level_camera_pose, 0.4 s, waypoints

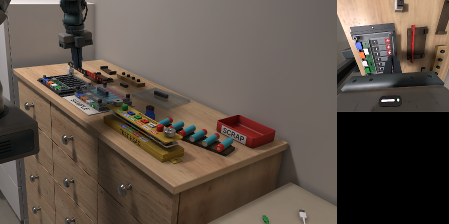R -313 362 1359, 5 100 8, 78 -8 62, 4. Base. Camera 1336, 3 36 93, 100 -7 0
R422591590505600508578492562004 B500500500

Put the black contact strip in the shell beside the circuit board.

R411593578506599511578488562000
